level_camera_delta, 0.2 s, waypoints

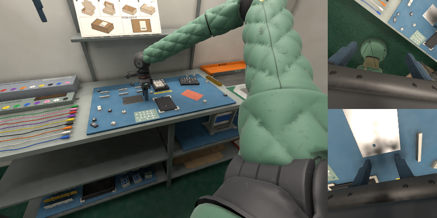R -109 434 706, 0 100 0, -30 0 95, 52. L -350 22 375, 0 100 0, 77 0 64, 110. Base. Camera 458, 0 60 80, 100 0 0

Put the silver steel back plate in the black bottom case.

R497502499500500500500 L500500500 B500500500
